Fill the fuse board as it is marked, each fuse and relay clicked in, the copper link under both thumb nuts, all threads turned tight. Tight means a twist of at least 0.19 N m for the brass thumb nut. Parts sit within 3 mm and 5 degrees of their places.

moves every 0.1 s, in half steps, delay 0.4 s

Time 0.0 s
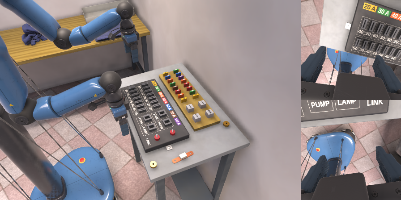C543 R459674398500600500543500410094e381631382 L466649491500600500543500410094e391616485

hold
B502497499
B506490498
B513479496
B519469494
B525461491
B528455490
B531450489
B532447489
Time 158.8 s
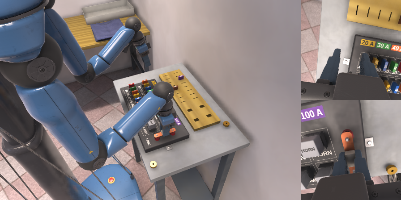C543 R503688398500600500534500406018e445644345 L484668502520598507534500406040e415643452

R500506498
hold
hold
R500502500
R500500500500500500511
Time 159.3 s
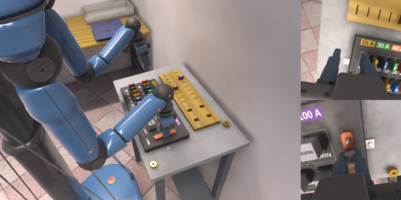C543 R504690398500600500534500406018e445644345 L484668502520598507534500406040e415643452

hold
hold
hold
hold
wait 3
R500488500
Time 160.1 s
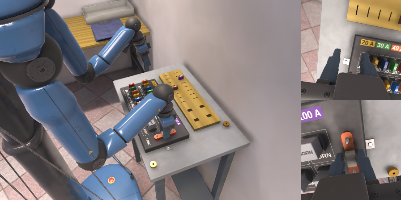C543 R504690398500600500534500406029e445644345 L484668502520598507534500406040e415643452

R500476498500496500514
R493472485500480500500
R485476466500464500500
R480486449500450500500
R475494438500442500500
R472498432500434500500
R470500432500428500500
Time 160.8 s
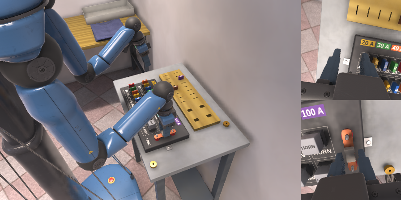C543 R503686396500600500540500409029e445644344 L484668502520598507534500406040e415643452

R473502434498426500500
R474506438498424498500
R477516447500424498500
R484526458500426500500
R488532472498432500500
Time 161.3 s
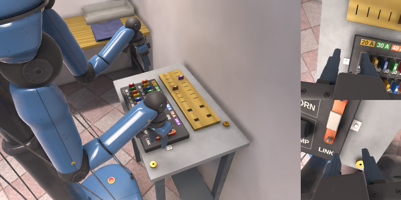C543 R496684380500600501584500445043e432644335 L484668502520598507534500406040e415643452

R495534485498438500500
R499528494500446500500
R500520500500456500500
R500510500500474500500
hold
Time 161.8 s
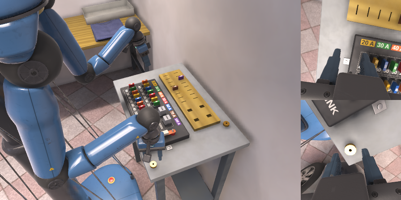C543 R490690367500600500599500512043e420642330 L484668502520598507534500406040e415643452

hold
R500502500
R500504500
R500512500
R498520500
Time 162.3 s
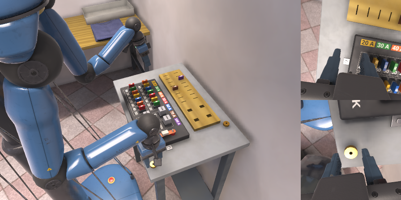C543 R490695366500600500590500544043e419641330 L484668502520598507534500406040e415643452

R500516500
R500508500
hold
hold
R500500500500500500475
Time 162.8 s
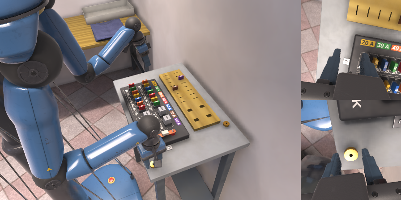C543 R490697366500600500590500543043e419641330 L484668502520598507534500406040e415643452

hold
hold
hold
hold
hold
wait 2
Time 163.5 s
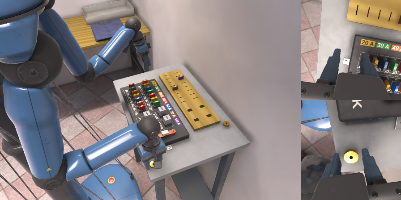C543 R490699366500600500590500543037e419641330 L484668502520598507534500406040e415643452

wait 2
R500490500
R500478500500496500500
R501468506500482500500
R501464514500464500500
R504468530500450500500
R507474546500442500500
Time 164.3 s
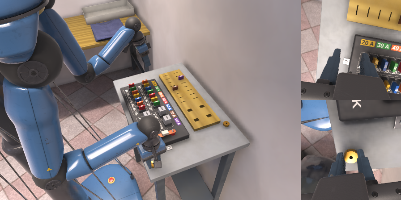C543 R490697366500600500590500544026e419641330 L484668502520598507534500406040e415643452

R509476555500436500500
R510476559500430500500
R510478559500426500500
R507480554500426500500
R507482547500426500500
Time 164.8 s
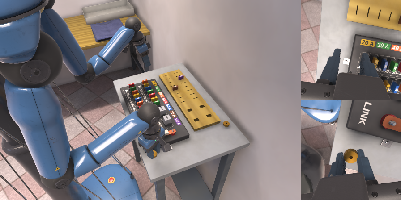C543 R491689374500600500564500577026e424642330 L484668502520598507534500406040e415643452

R506484542500428502500
R505488536500432502500
R503492528500438500500
R504498520502448500500
R502504510502458500500
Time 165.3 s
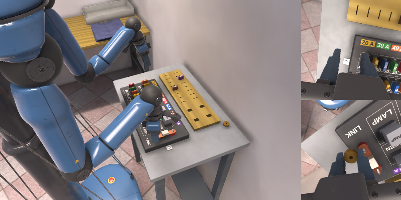C543 R494683389501600499499501600026e435644336 L484668502520598507534500406040e415643452

R501504504500476500500
hold
hold
R500500500500500500500
R500504500
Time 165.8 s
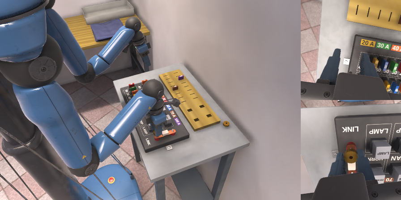C543 R495683394500600500451500587026e440644340 L484668502520598507534500406040e415643452

R500508500
R500510500
R500510500
R500508500
R500506500
hold
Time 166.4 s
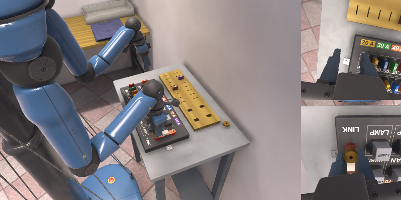C543 R495684395500600500450500586026e440644340 L484668502520598507534500406040e415643452

R498502498
R500502500
R500504500
hold
R500500500
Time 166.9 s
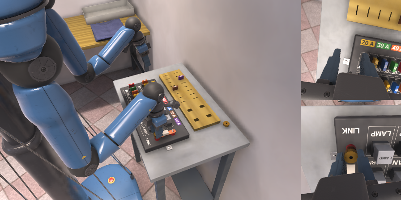C543 R495686395500600500450500587026e439644340 L484668502520598507534500406040e415643452

hold
hold
hold
hold
hold
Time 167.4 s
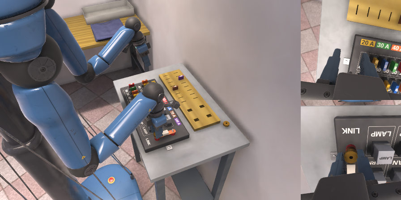C543 R495686395500600500450500587026e439644340 L484668502520598507534500406040e415643452

R500500500500508500504
R500500500500546500500
R500500500500586500500
R500500500500604500500
R500500500500608500500
R500500500500608500500
R500500500500608500500
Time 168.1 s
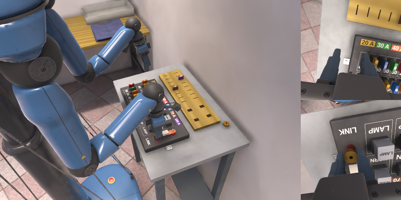C543 R495686395500600500472500596026e439644340 L484668502520598507534500406040e415643452

R500500500500608498500
R500500500500608498500
R500500500500608500500
R500500500502608500500
R500500500502608500500
